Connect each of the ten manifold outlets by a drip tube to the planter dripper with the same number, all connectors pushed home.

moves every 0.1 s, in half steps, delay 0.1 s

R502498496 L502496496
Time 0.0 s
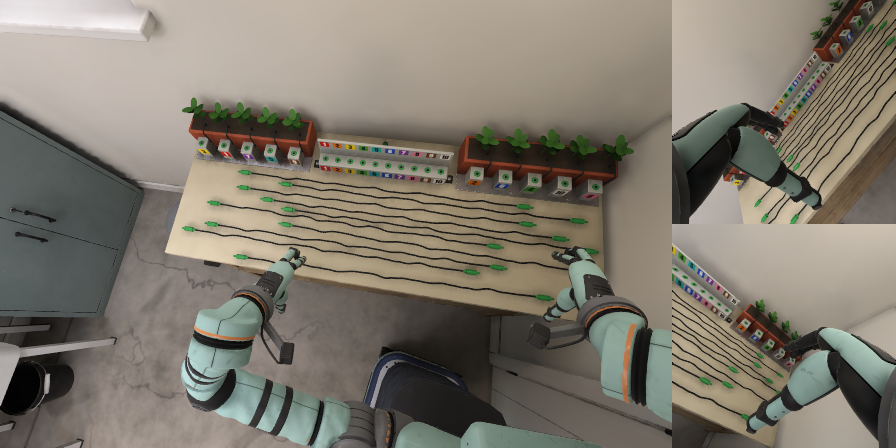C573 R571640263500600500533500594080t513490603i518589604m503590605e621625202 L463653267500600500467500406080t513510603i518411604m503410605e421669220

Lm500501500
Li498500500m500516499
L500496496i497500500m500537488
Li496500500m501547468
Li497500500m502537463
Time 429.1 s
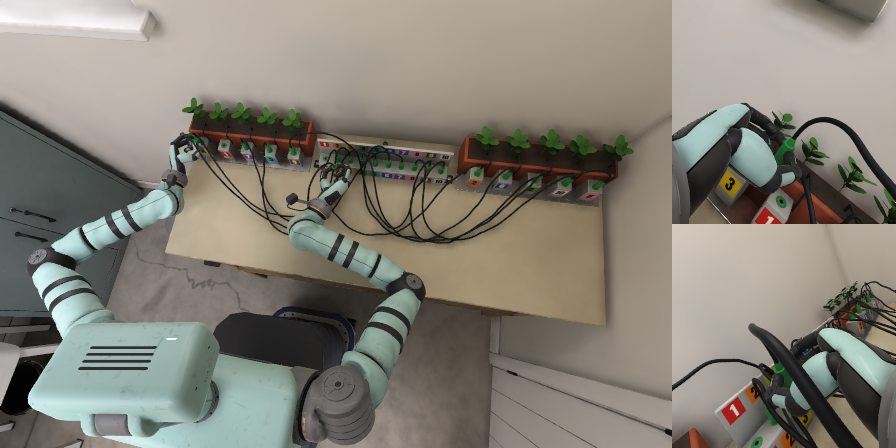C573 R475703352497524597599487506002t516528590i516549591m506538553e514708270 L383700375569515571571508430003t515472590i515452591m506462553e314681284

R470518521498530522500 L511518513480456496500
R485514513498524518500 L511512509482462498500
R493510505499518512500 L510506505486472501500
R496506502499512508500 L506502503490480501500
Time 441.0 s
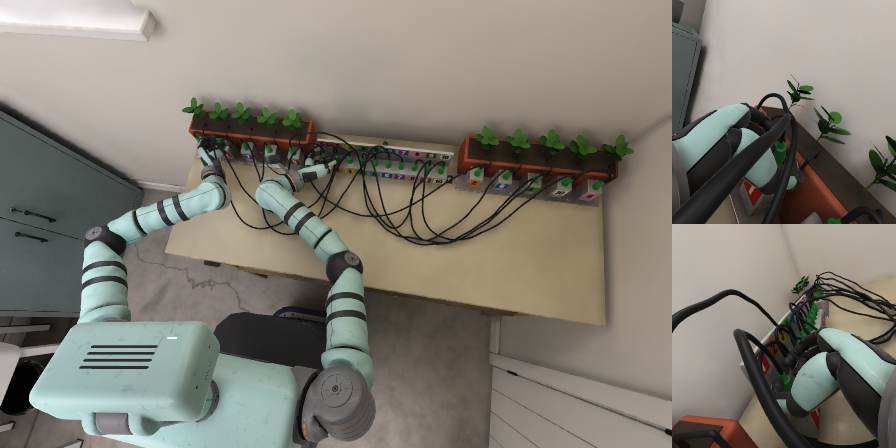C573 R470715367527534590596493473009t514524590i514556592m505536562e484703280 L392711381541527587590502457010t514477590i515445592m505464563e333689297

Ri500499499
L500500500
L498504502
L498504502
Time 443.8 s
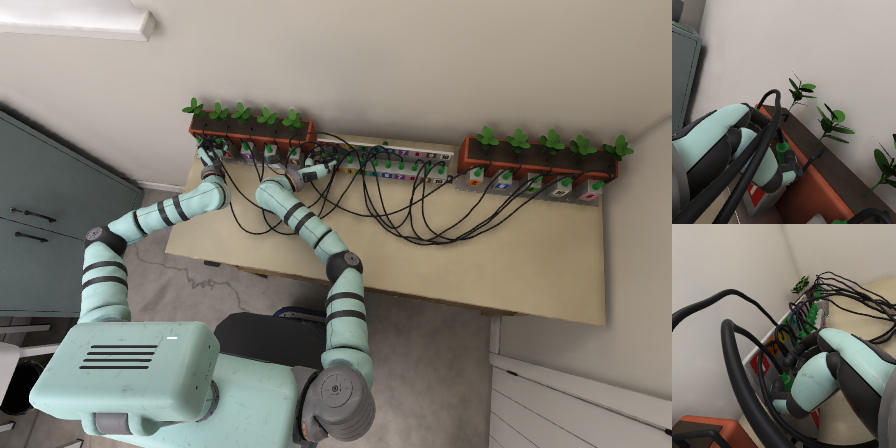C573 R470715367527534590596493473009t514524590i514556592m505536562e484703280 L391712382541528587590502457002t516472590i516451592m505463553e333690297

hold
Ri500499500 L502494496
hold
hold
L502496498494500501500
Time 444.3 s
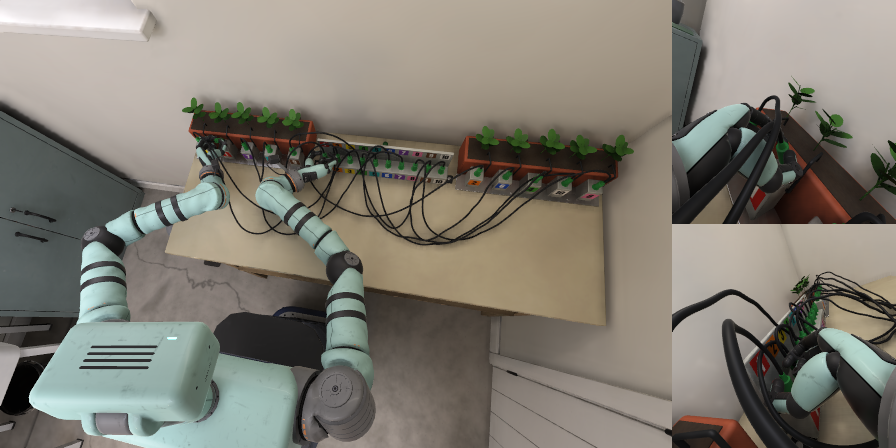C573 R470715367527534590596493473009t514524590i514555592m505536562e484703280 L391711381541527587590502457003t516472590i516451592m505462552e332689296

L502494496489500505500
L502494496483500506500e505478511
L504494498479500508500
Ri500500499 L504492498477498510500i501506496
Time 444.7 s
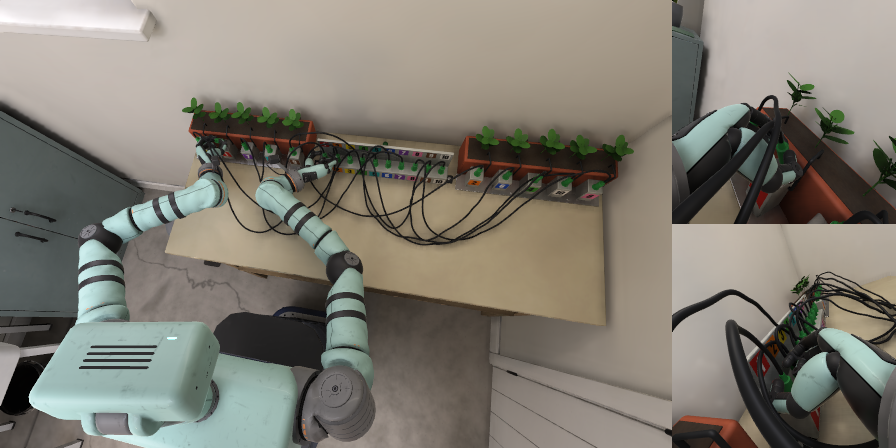C573 R470715367528534590596493473009t514524590i514555592m505536562e484703280 L391711381539539583590501457002t516472590i516451592m505462552e333685298

L502492498475498512500t500495498i501505497e513488511
L502492498473498511500e515498510
L504492498473498511500e519502510
L504492500475498512500e523506508
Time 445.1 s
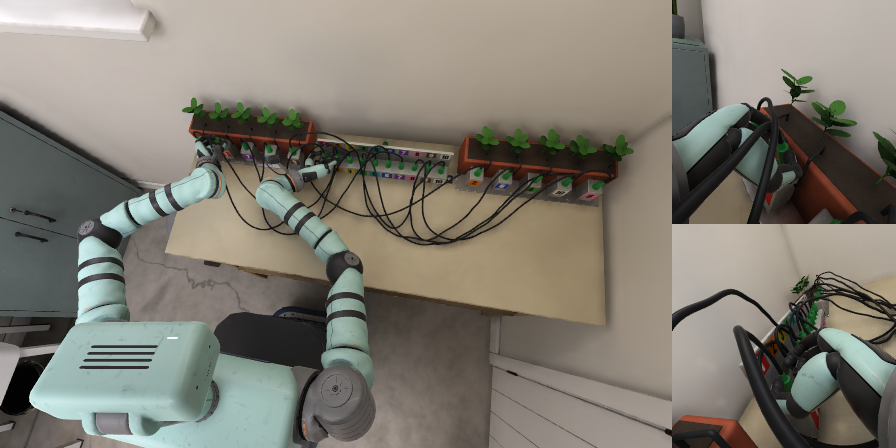C573 R470715367527534590596493473009t514524590i515555591m505536562e484703280 L391711381534558574591500458002t516472590i516451591m505462552e335683300

L504494500475498512500e527514509
Ri499501501 L504496498475498512500e529518509
L504496498475498510500e529514509
L504494498479498508500e527506509
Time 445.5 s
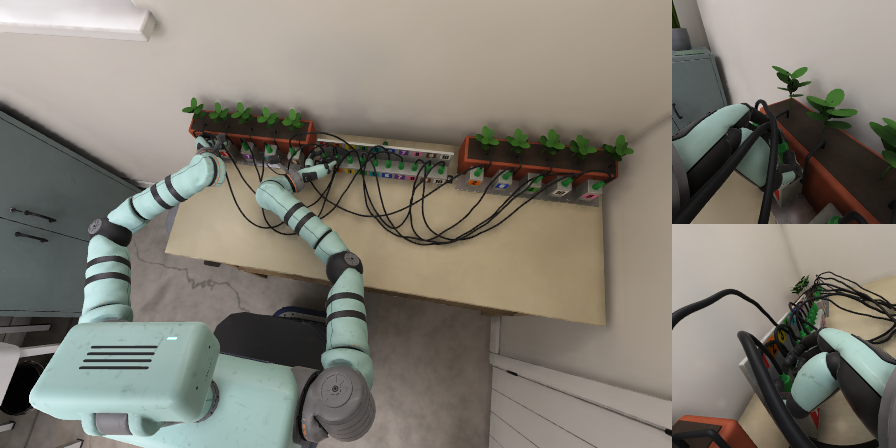C573 R470715367527534590596493473009t514524590i514555591m505536562e484703280 L392711381528572563591499459002t516472590i516451591m505462552e339685301

L502496496483500508500e523502508
L502496496489500505500
hold
L502496498
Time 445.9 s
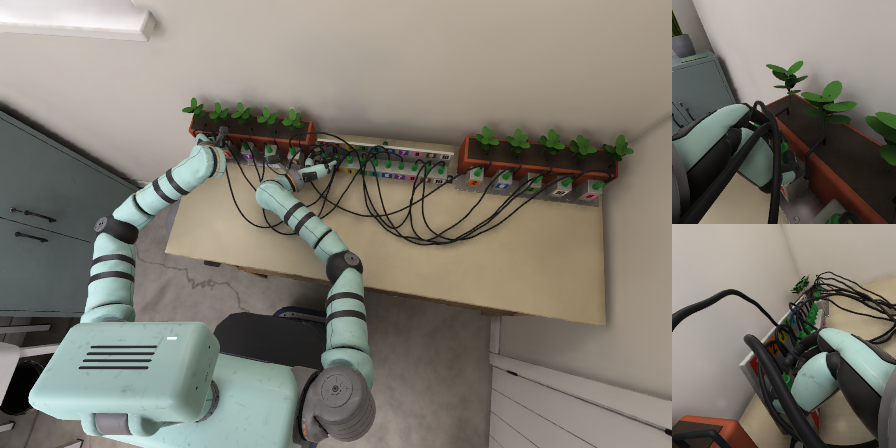C573 R470715367527534590596493473009t514524590i514556592m505536562e484703279 L392711380525580555592499460002t516472590i516451591m505462552e343685303

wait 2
L500500498e506512499
L500504498e508520497
L500504498e508520497
Ri500499500 L500504498e508516497
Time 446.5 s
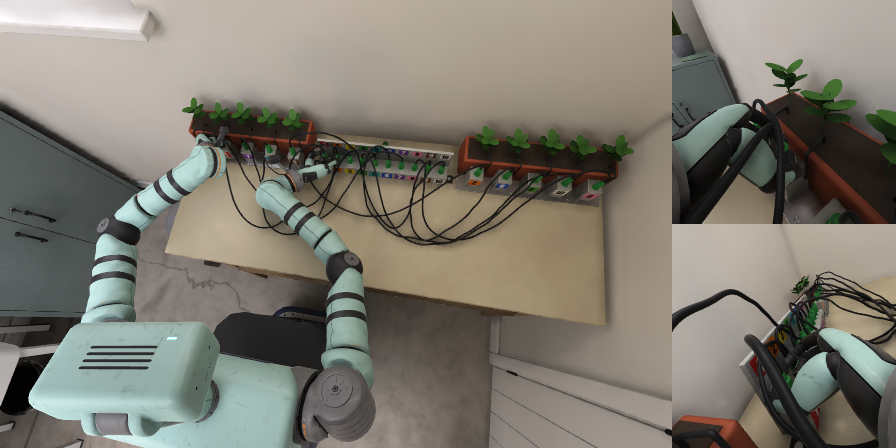C573 R470715367527534590596493473009t514524590i514556592m505536562e484703280 L392712381525580555592499460002t516472590i516451591m505462552e344688302

L502504498e508516497
L502502496e510518497
L500502496e508518497
L500504498i500506497e508516497
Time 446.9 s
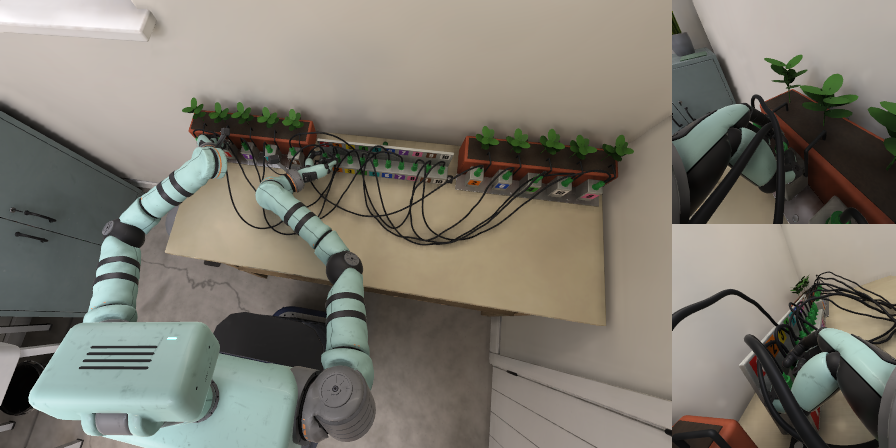C573 R470715367527534590596493473009t514524590i514555592m505536562e484703279 L392713380525580555592499460002t516472590i516452591m505462552e345691302

L502506498e510516497
Ri500501500 L502504500t501494498i501506497e510516497
Lt500493497i501506498e508510499
L500500498t500492496i501507497
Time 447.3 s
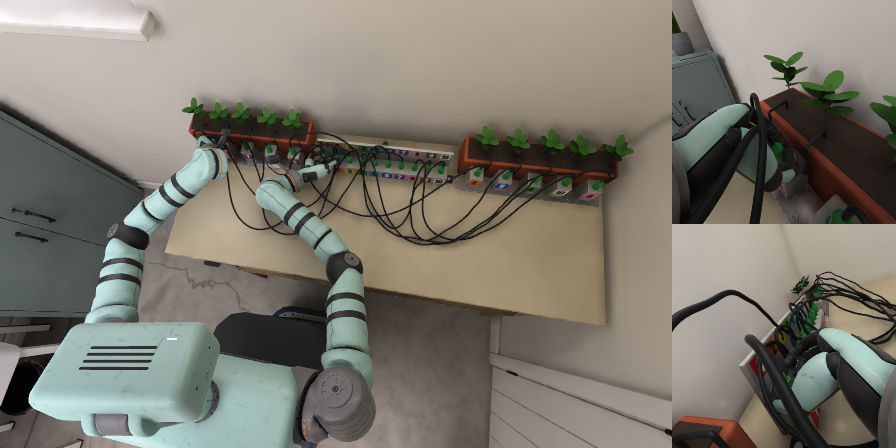C573 R470715367527534590596493473009t514524590i515555592m505536562e484703280 L392714381525580555592499460000t516469589i516455589m505462552e346694301

Lt499490496i501508497
Lt500489495i502509496
L502500498t500488494i502509495
L502500500t500488494i501509495
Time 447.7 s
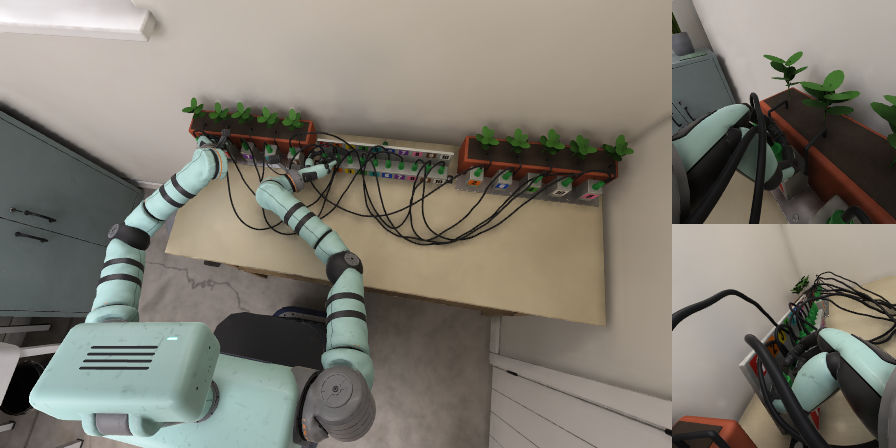C573 R470715367527534590596493473009t514524590i515555592m505536562e484703280 L392714381525580555592499460000t517467589i517458589m505461552e346694301

L502502502t500487493i502510494e514514497
L504502504e516518498
L504502504t500487493e516516498
Li502510493e514514497
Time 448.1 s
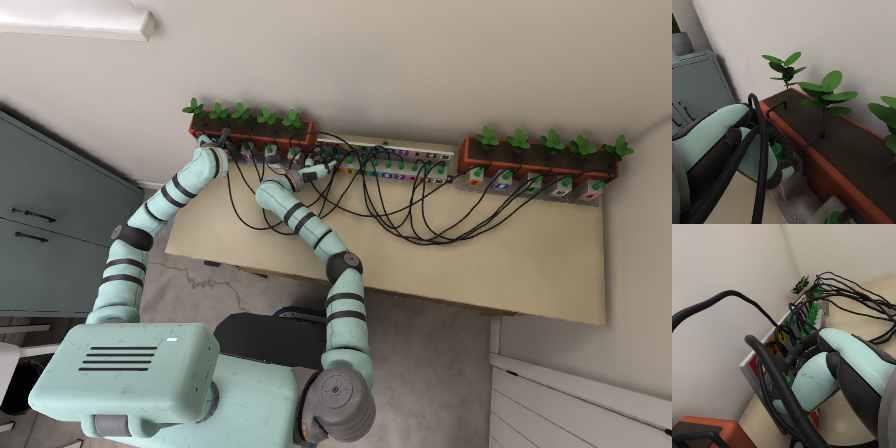C573 R470715367527534590596493473009t514524590i515555592m505536562e484703280 L392714381525580555592499460000t517467590i516459590m505461551e348696300

L502502502t500486493i502511493
Lt500486492
Ri499500500
Li502511492
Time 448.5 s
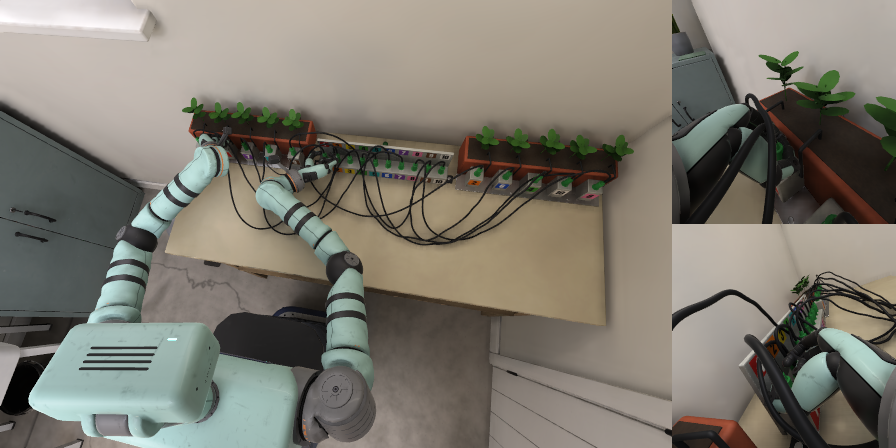C573 R470715367527534590596493473009t514524590i515555591m505536562e484703279 L392715382525580555592499460000t517466590i517459591m505461551e349697300

hold
hold
hold
L502500498506500499500e507520493
L500500496513500495500e506534484
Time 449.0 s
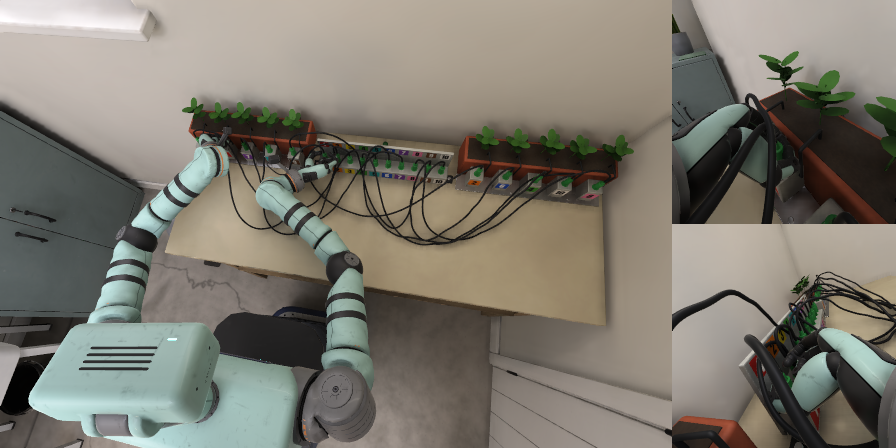C573 R470715367527534590596493473009t514524590i514555591m505536562e484703280 L392715382525579556592499460000t517466590i517459591m505462551e349699300

L500502496519500492500e504542476
L498502496523500490500
L498502496523500488500
L500500496525500488500
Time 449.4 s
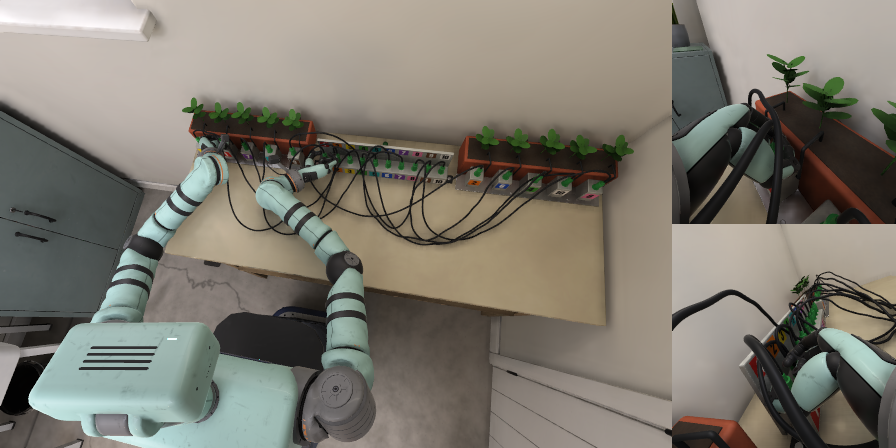C573 R470715367527534590596493473009t514524590i514555591m505536562e484703279 L392715382531567567591499460000t517466590i517459591m505462552e348707294

L500500496523500490500
L500500498519500492500
Ri499500501 L502500498515500493500
hold
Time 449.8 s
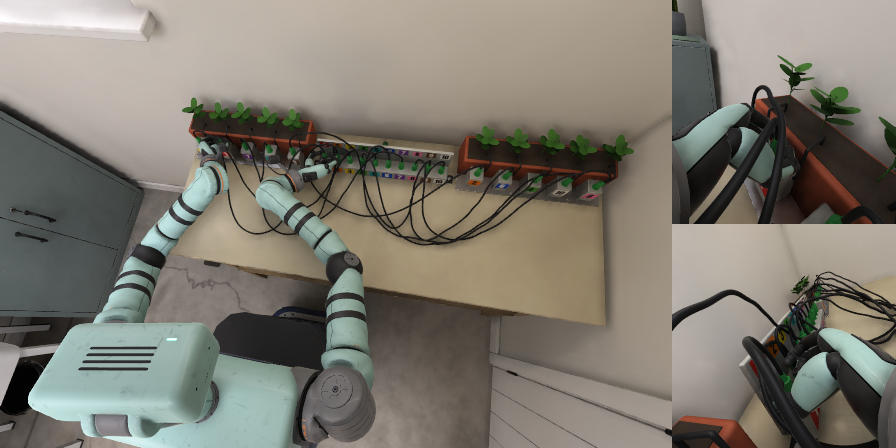C573 R470715367527534590596493473009t514524590i514555592m505536562e484703279 L392715382535555576591498459000t517466590i517459591m505462552e348712290

L500498498504500498500
hold
hold
Ri500500499
L502496498e484476515
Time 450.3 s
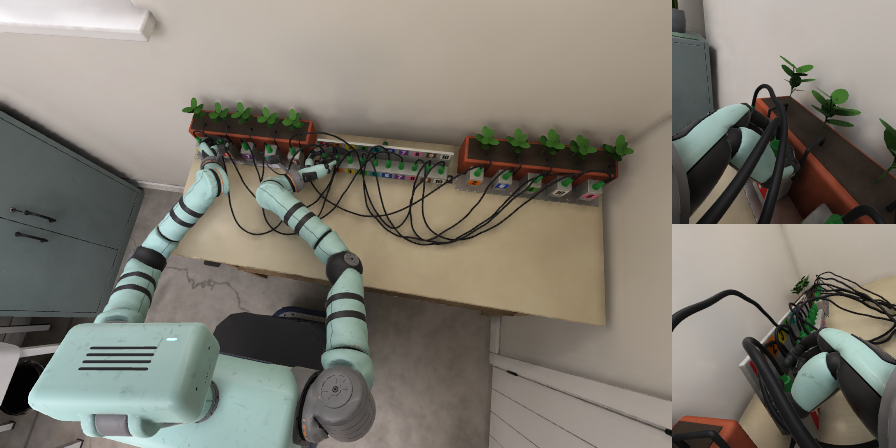C573 R470715367527534590596493473009t514524590i514555592m505536562e484703279 L392715382535554577591498459000t517466590i516459591m505462552e347712289

Lt500488493i502510493m500500499e467448527
L502498498t499493496i501505496m500499498e467436531
Lt498498498i500501499e471434529
Ri499501500 Lt498499499i500500499m500501502e477434528
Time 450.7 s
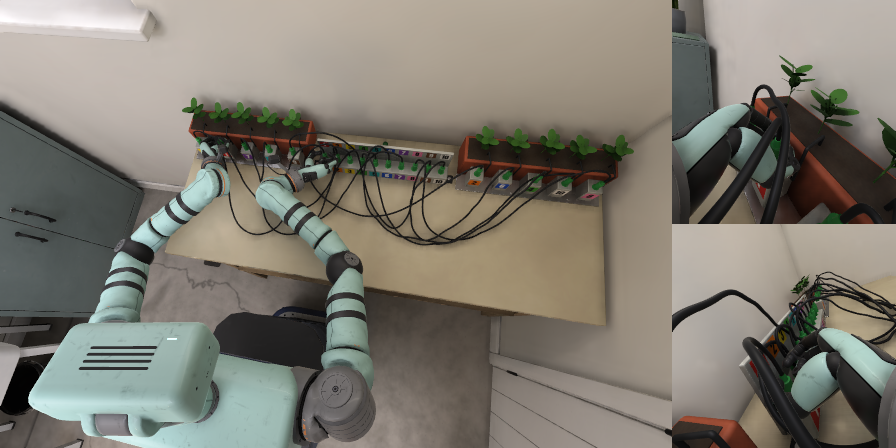C573 R470715367527534590596493473009t514524590i514555591m505536562e484703280 L393715382535553577591499460000t516466590i516458591m505461550e340700295

Lm500502504e486446521
L500494498m500502505
Lm500501505
L500496496t500492495i501506496
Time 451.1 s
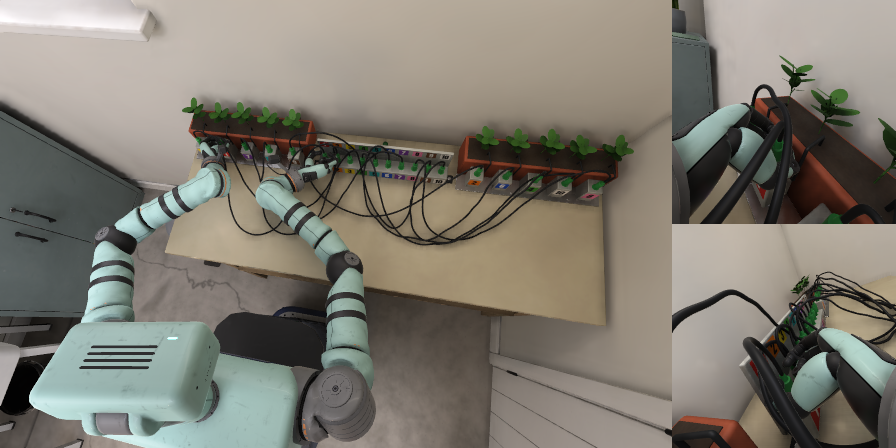C573 R470715367527534590596493473009t514524590i514556591m505536562e484703280 L392715383535553577591499459000t515467591i516457591m505463553e338693298

Lt501487492i502510493m500500502
Lt501488492i502509494m500499500
Lt500491494i500506496m500500499
Lt500494496i501505497m500500499
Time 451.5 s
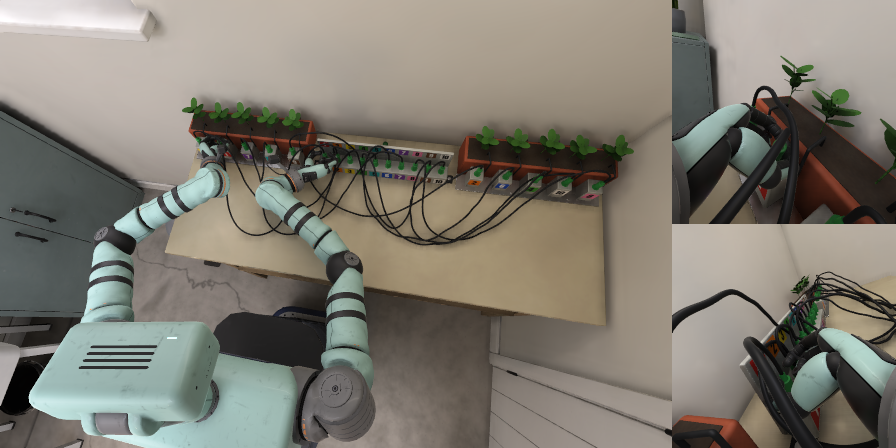C573 R470715367527534590596493473009t514524590i514556591m505536562e484703280 L392715382535554577591498459000t516466590i517458590m505462554e338693298

Ri500500501 Lt500494497
hold
Lt500493497i499506497
Lt500491495i499507496
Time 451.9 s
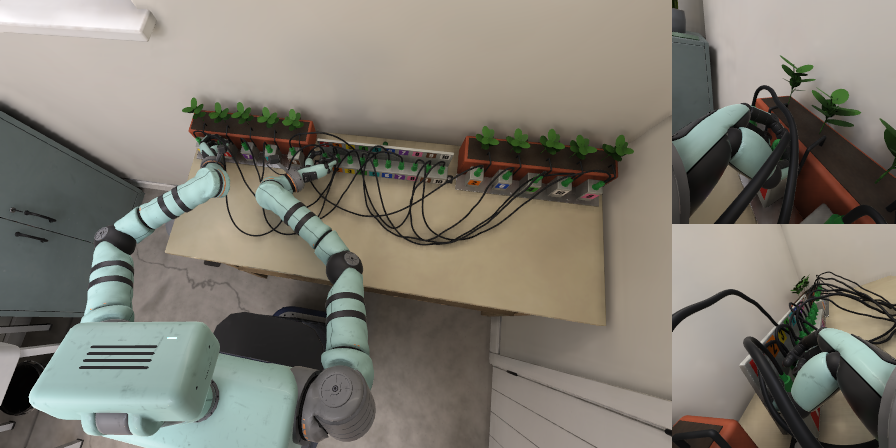C573 R470715367527534590596493473009t514524590i514555592m505536562e484703280 L392715382535554577591498459000t516466590i519458591m505462553e338693298

Lt501490494i499508495
Lt501488493i500509494
Lt502487492i501511492
Lt502486491i502511491
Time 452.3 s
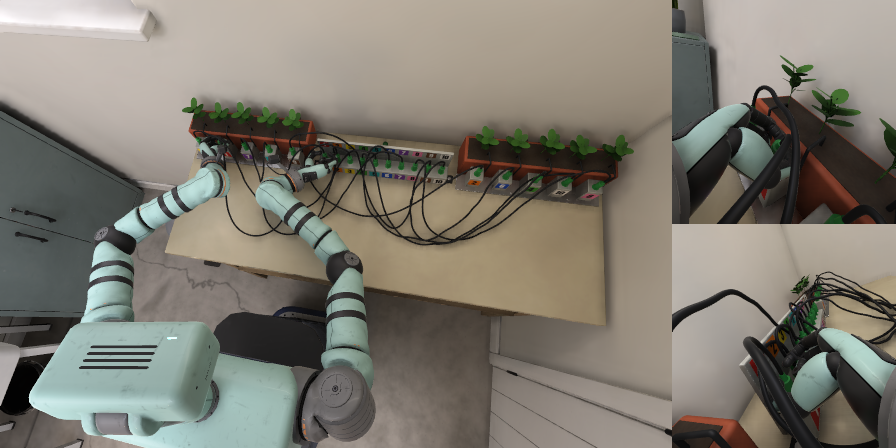C573 R470715367527534590596493473009t514524590i514555592m505536562e484703280 L392715382535554577591498459000t514466591i516458591m505462553e338693298

Ri499500499 Lt502491494i502508494m500499498
Lt501496497i501503497
Lt500499499i500500499m500500499
Lm500501503
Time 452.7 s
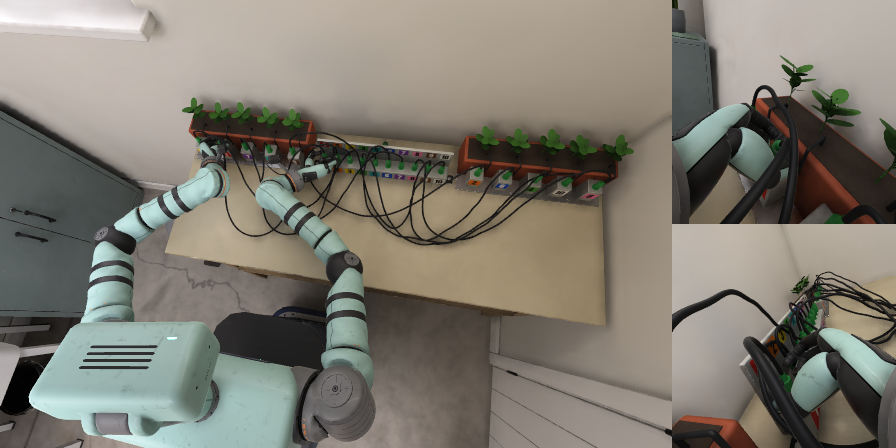C573 R470715367527534590596493473009t514524590i514555591m505536562e484703280 L392715382535554577591498459000t515466590i517458591m505461551e338693298

Lt500497498i500502499m500502505
Lt501492495i501507495
Lt502488493i503511493m500500502
Lt502490495i502509495m500499500
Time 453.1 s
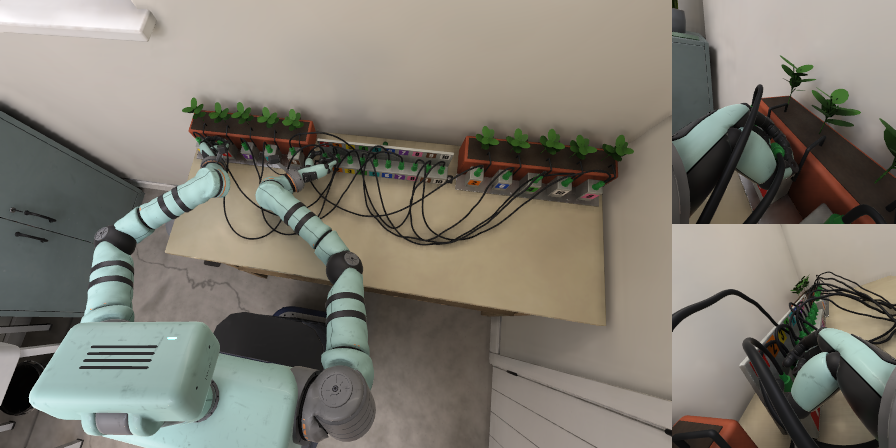C573 R470715367527534590596493473009t514524590i514555591m505536562e484703280 L392715382535554577591498459000t515466590i517458591m505463554e338693298

Lm500500499
Ri499500501 Lm500500499
Lt502489494i502509494
hold
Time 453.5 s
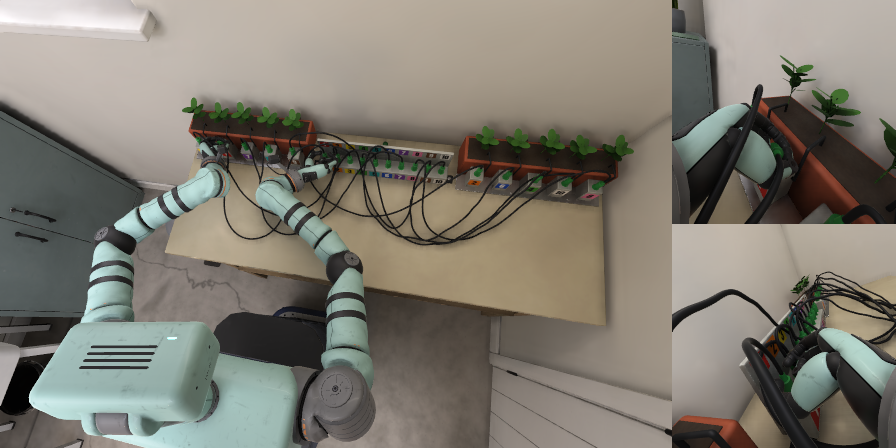C573 R470715367527534590596493473009t514524590i514555592m505536562e484703280 L392715382535554577591498459000t514466590i516458591m505462553e338693298

hold
L502492496i502510493
L500488496e506506501
L499478494t501492496i501507496e504510496
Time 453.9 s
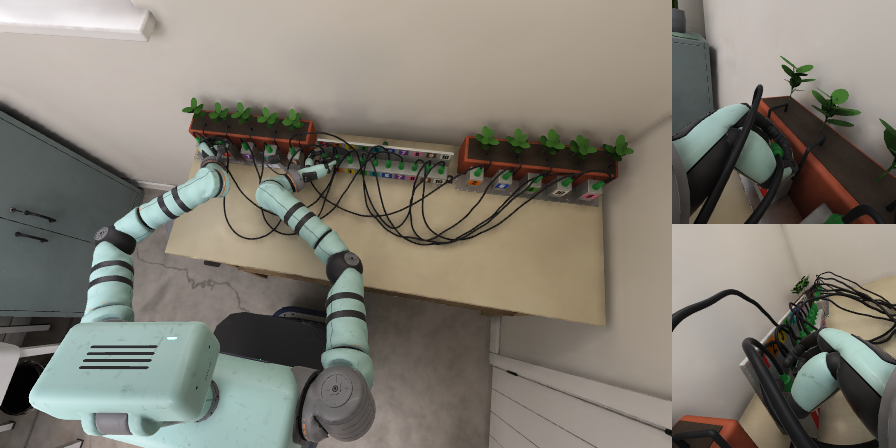C573 R470715367527534590596493473009t514524590i514555592m505536562e484703280 L392714382535554577591498459000t514466590i516458591m505462553e338693298

L499470490t501493496i501506496e502512496
Ri500500499 L496464481e497510494
L491464473t501492495i501507495e488500495
L485464464t501490494i501509494
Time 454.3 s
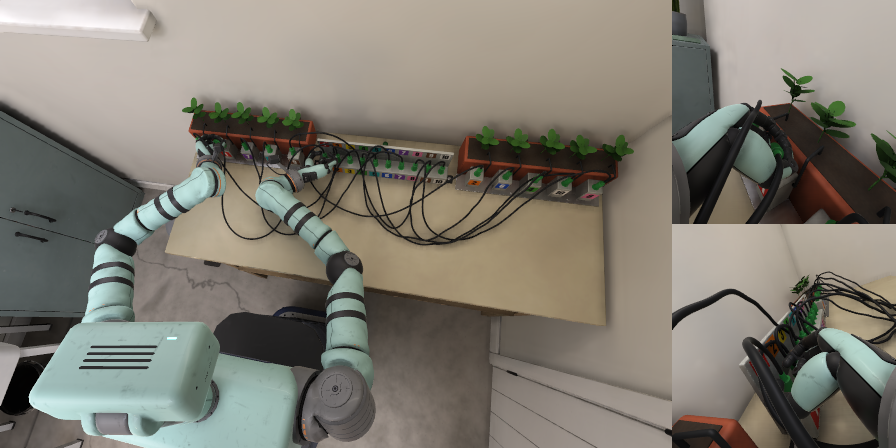C573 R470715367527534590596493473009t514524590i514555592m505536562e484703280 L391709379535554577591498459000t514466591i517458591m505462553e335694296

L480470454t501493496i501506496
L481480450t502492495i502507495
L482490454t502490494i502508494
L489494471t502489494i502510494
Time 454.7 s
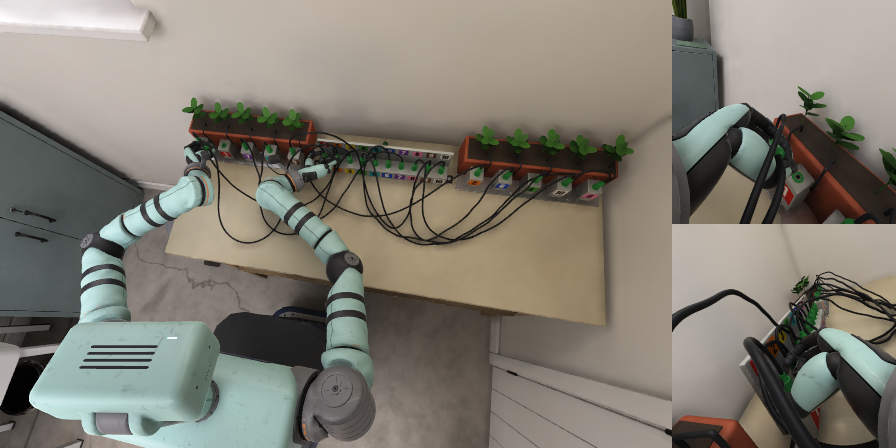C573 R470715367527534590596493473009t514524590i515555591m505536562e484703280 L387704370535553577591498459000t514466591i516458591m505462552e328691293

Lt502488493i502511493
Ri499500501 Lt502489493i502510493
Lt501493496i501506496
hold
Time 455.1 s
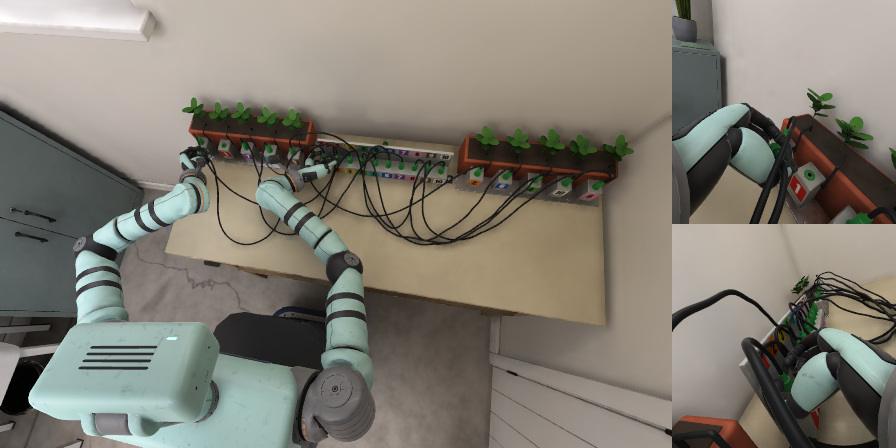C573 R470715367527534590596493473009t514524590i514555592m505536562e484703280 L386704368535554577591498459000t514466591i516458592m505462552e327691292

R501496494t500499500i499501500
R499496488 Lt501492496i500507496
R496496480e508500499 Lt502491495i501508495
R493494467 Lt502489494i501509494
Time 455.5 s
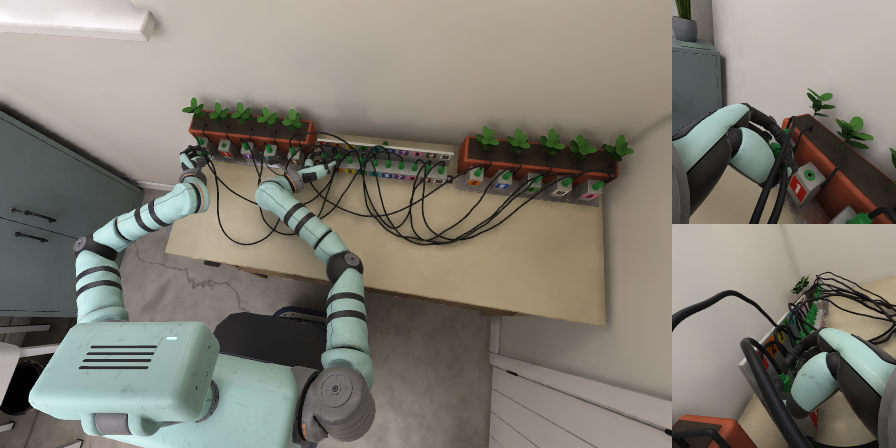C573 R470715366527534590596493473010t514523590i514556592m505536562e485703279 L385704368535554577591498459000t514466591i518459592m505462552e327691292

R492492459i500500499 Lt502488493i501510492
R494486459498498500500 Li502510493
R500476464496494500500 Lt502491495i502507495
R513454467496488502500 Lt502492496i501506496
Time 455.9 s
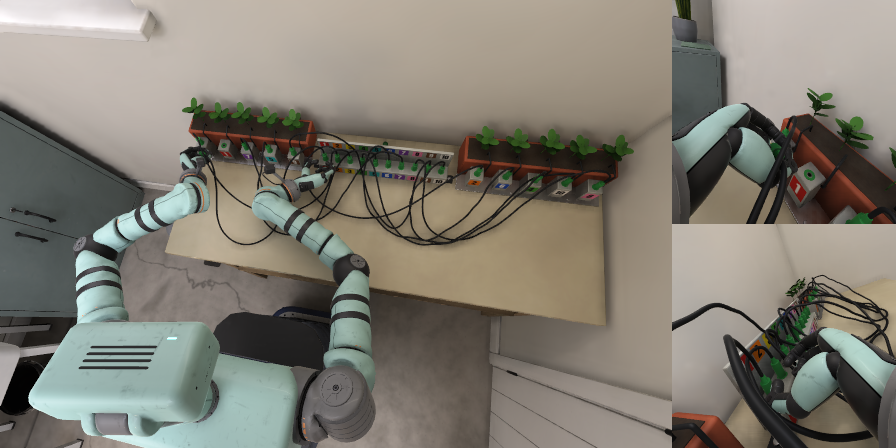C573 R468713358526535590597492475010t514523590i514556591m505536562e490706278 L385704368535554577591498459000t514466591i516459592m505462552e327691292

R527432469496484502500e550514485
R541418472498482500500e545526474
R555412475500480500500e553516477
R565412476502478500500 Lt502491495i501508495
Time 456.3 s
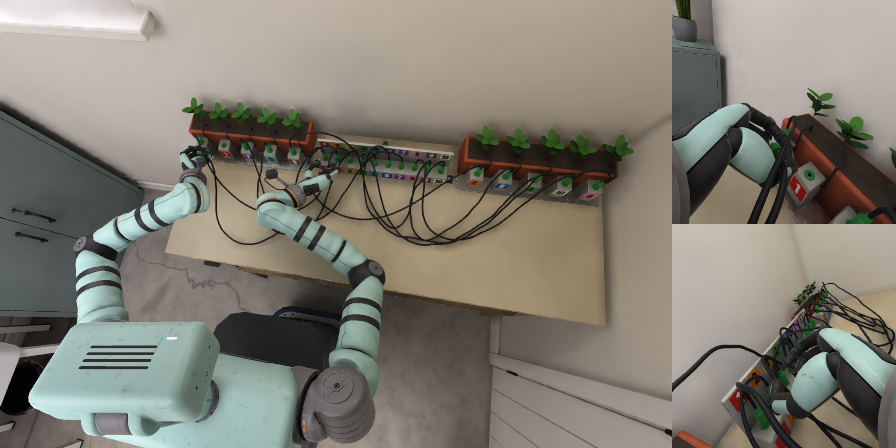C573 R474699352513538592599493488010t514523590i514556591m505536562e502710273 L386704368535554577591498459000t514466591i517459592m505462552e327691292

R569418473504476498500 Lt502490494i501509494
R567436468504476498500 Lt502488493i502510493
R564456464506476499500 Lt502492495i502507495
R546482466506482501500 Lt502492496
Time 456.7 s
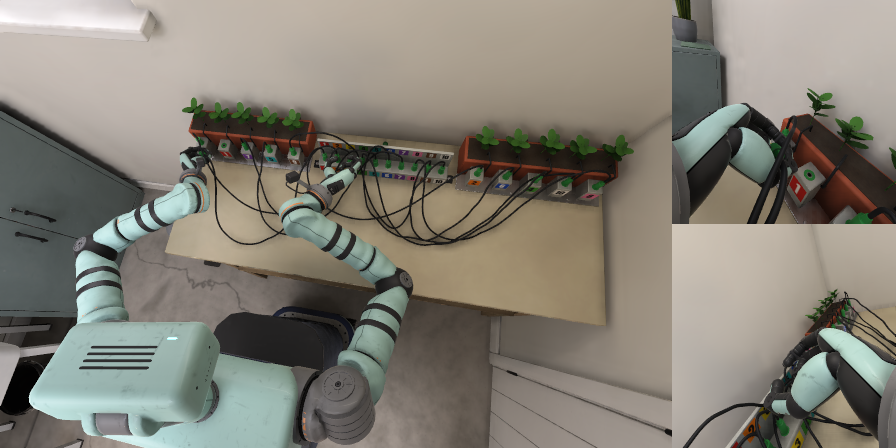C573 R488684346496536593599492507010t514523590i514556591m505536562e520708266 L386704368535554577591498459000t514466591i516458592m505462552e327691292

R527502471504488500500
R512506483
hold
hold
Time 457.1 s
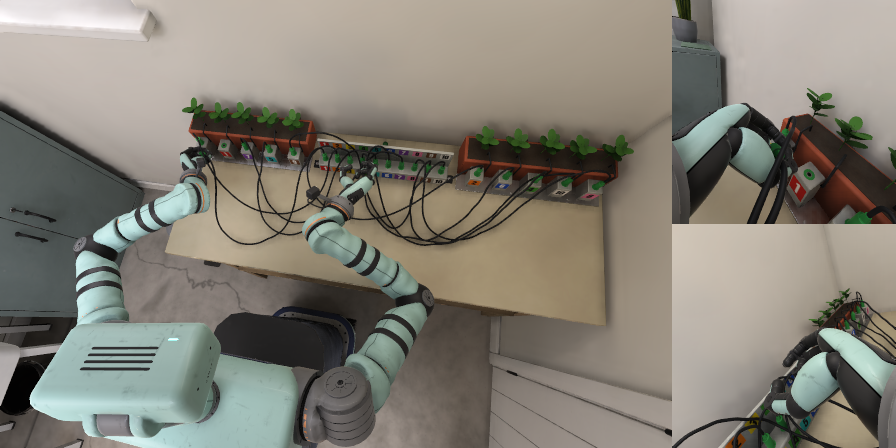C573 R493684341489534593599492515010t514523590i514556591m505536562e525710260 L386703368535554577591499459000t514466591i516458592m505462552e327691292

hold
hold
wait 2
R498498496
hold
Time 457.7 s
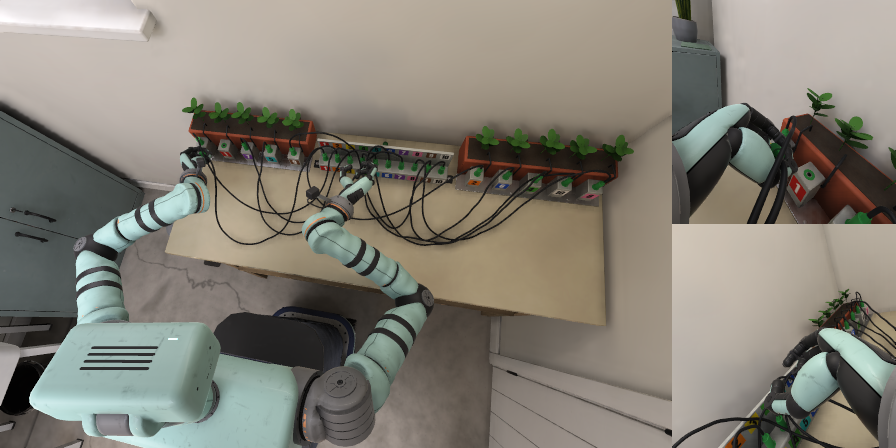C573 R493684342489534594599492514010t514523590i514556591m505536562e525710260 L386704368535554577591499459000t514466591i516458592m505462552e327691292

hold
L499496492508506503500
L495496487516514506500
L492494481521522508500
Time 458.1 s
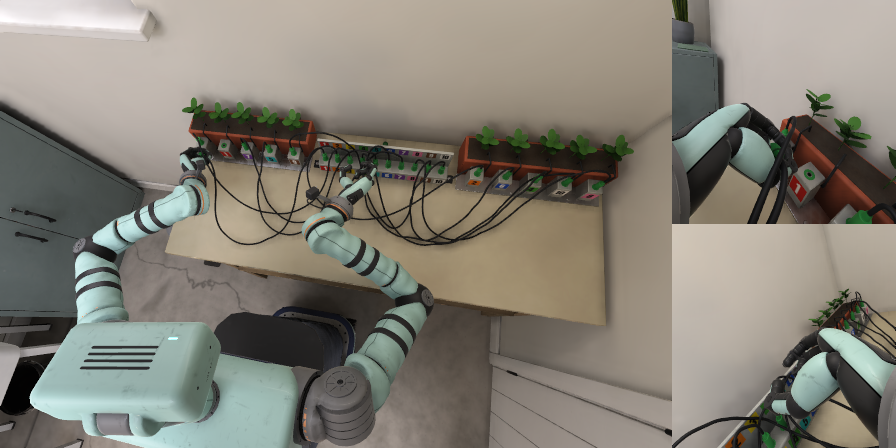C573 R493684342489534594599492514010t514523590i514556591m505536562e525710260 L385703367538550578589503455000t514466591i516458592m505462552e324692290

L490494475527528511500
L485492470529534513500
L479490466529538515500t502491494i502508494
L476488461526542519500t502489494i502509494e434462435
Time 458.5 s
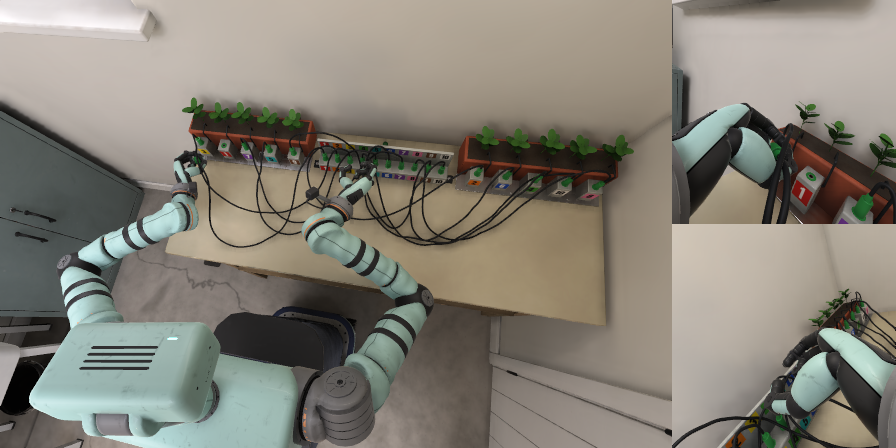C573 R493684341489534594599492514010t514523590i514556591m505536562e525710260 L382702361553539576574522437000t514466591i516458592m505462552e312692277

L474486459522544520500t502488493i502510492
L472484457514546523500t503487492i503511491
L472482457510546525500t503486491i503512490
L474482457503544526500t503485491i503513490
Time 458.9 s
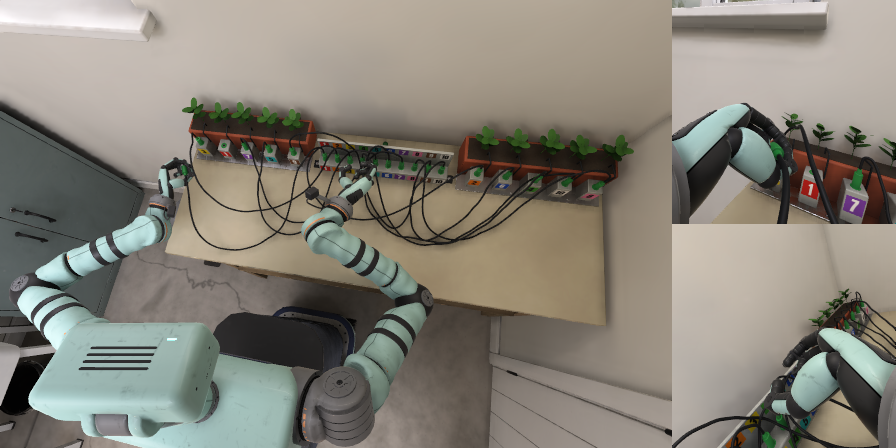C573 R493684341489534594599492514010t514523590i514556591m505536562e525710260 L376699352569541560544541420000t514466591i516458592m505462553e300676263

L476484457497544528500
L480486460495544530500
L483492466491540529500
L490496479492524517500
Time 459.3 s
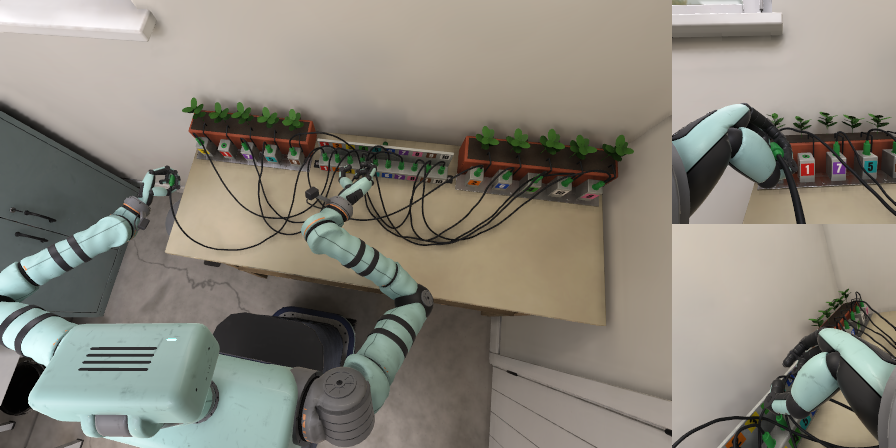C573 R493684341489534594599492514010t514523590i514556591m505536562e525710260 L372698343573559534507543410000t514466591i516458592m505462553e296658255

L497496492497508506500t503487492i503511491
Lt502491494i502508494
Lt502493496i502507496
hold
L501496494500504502500
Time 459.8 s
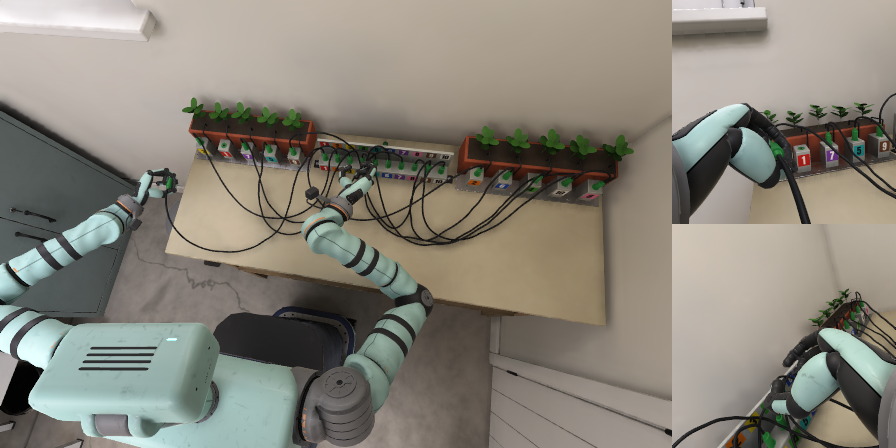C573 R493684342489534594599492514010t514523590i514556591m505536562e525710260 L371698342573561531503542409000t514466591i516458592m505462553e296657254

L498498484495518514500
L496500476487530527500
L498506476485534535500
L504510478485534535500t502491495i502508494
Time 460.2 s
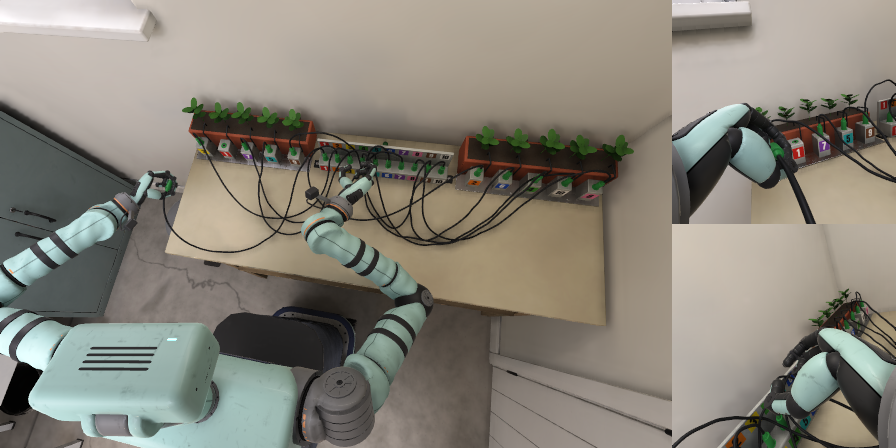C573 R493684341489534594599492514010t514523590i514556591m505536562e525710260 L371699338567572516483536408000t514466591i516458592m505462552e296655253

L512516481486532537500t502490494i502509493
L517524486488526541500t502488493i502510492
L525530492490518543500t503487492i503511491
L530536497493512546500t503486491i503512490
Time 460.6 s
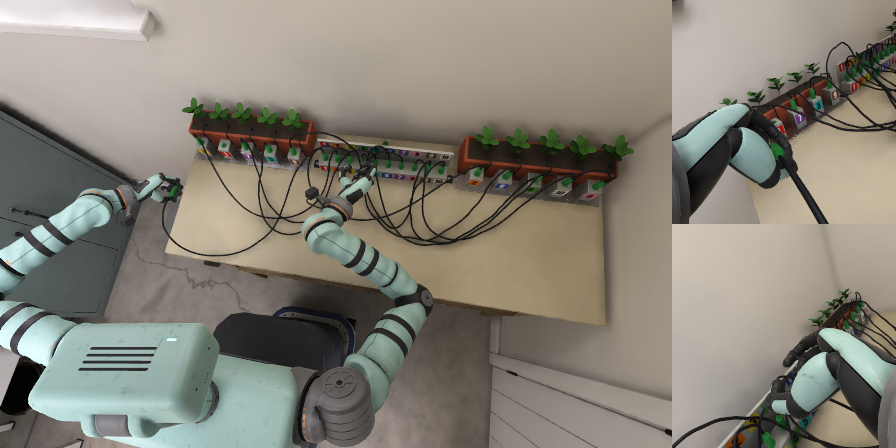C573 R493684342489534594599492514010t514523590i514556591m505536562e525710260 L373705334545589495456517412000t514466591i516458592m505462552e299656261

L532536499499502548500t503485491i503513490
L530534503505492549500
L528532503509484547500
L526530503514480546500
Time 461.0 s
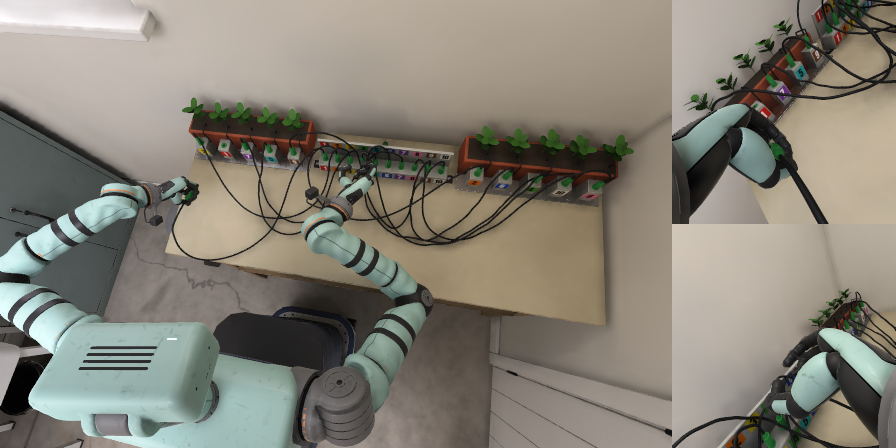C573 R493684342489534594599492514010t514523590i514556591m505536562e525710260 L378715335511599495453501412000t514465591i516458592m505462552e304665274

L522528502516476544500
L516524500518472540500t503485490
L512518497517474536500
L508512497515478530500
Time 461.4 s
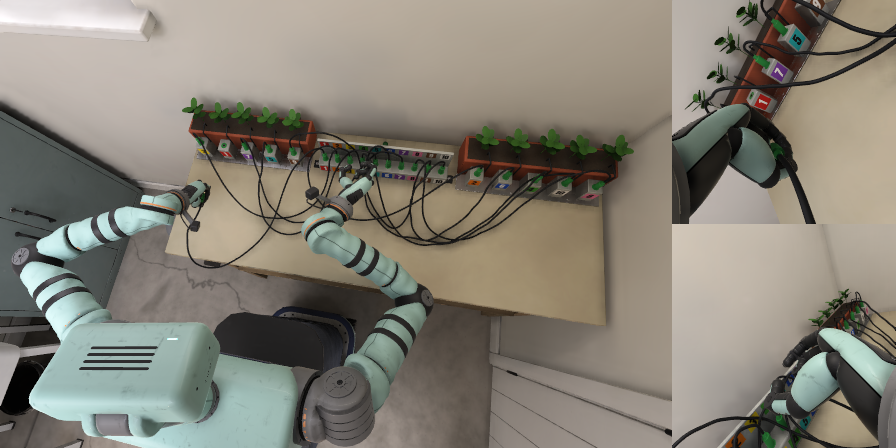C573 R493684342489534594599492514010t514523590i514556591m505536562e525710260 L381720336483598505468499405000t514465591i516458592m505462552e312672284

L504512496510482521500
L502514496507488515500
L500514498503494508500t502489493i502510493
L500510498t502493496i502507496
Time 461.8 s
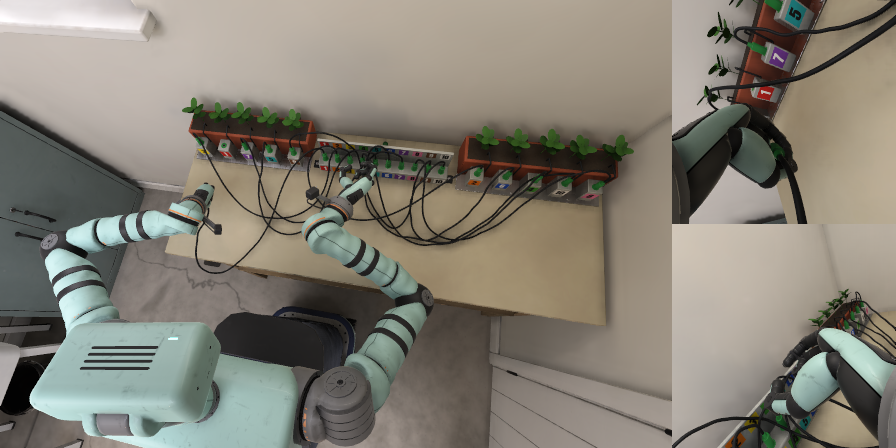C573 R493684341489534594599492514010t514523590i514556591m505536562e525710260 L382724337465593510482504402000t514465591i516458592m505462552e320678291

R500496498 L500506496
L500500496
hold
hold
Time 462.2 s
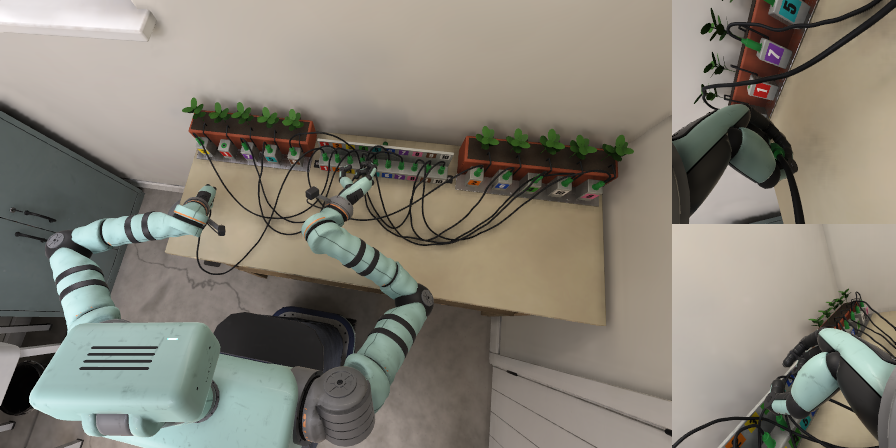C573 R493684342489534594599492514010t514523590i514556591m505536562e525710261 L382725336464593510482503402000t514466591i516458592m505462552e321678291

L500510498
L500522498
L500522498
L500518498
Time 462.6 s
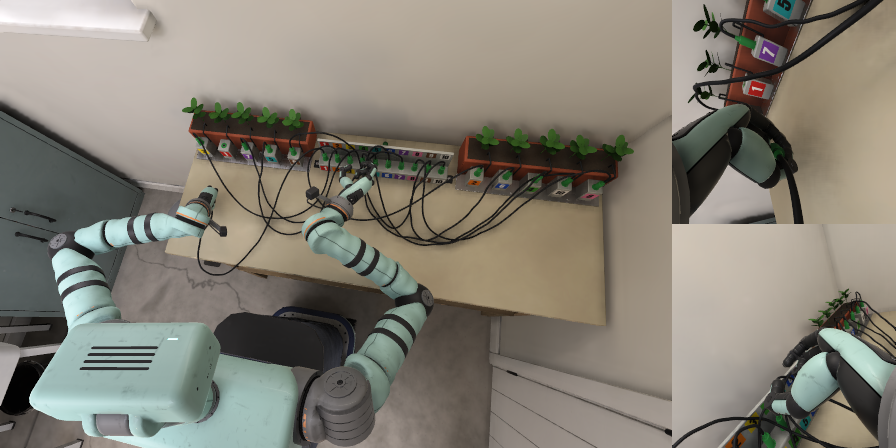C573 R493684342489534594599492514010t514523590i514556591m505536562e525710261 L382729337464593510482503402000t514466591i516458592m505462552e321681291

L500514498
L500508498i502506496
L500500498t501498497i500501497m500500502
L500494498t500507499i499491499m500501504
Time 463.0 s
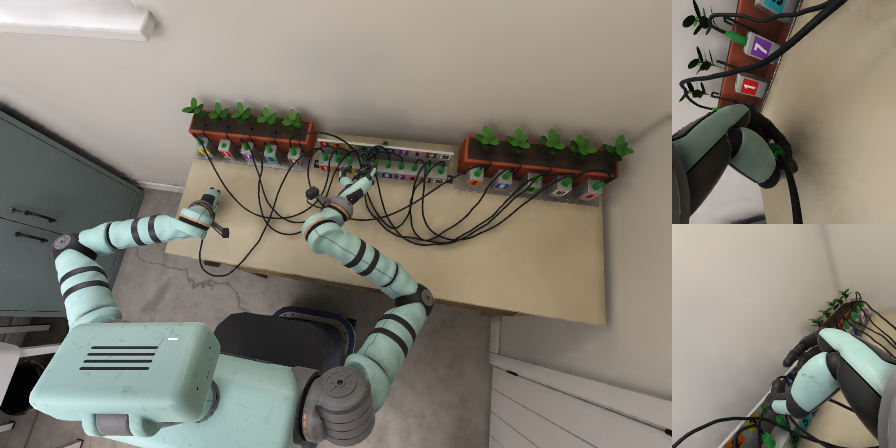C573 R493684342489534594599492514010t514523590i514556591m505536562e525710261 L382732337464593510482503402000t514466591i516458592m505462553e321682291

L500492498t500513500i498484500m500501508
L500492496t500514501i498485501m500501506
L500492496t500511501i499490501m500500505
L500492498t500505499i500498500m500500506
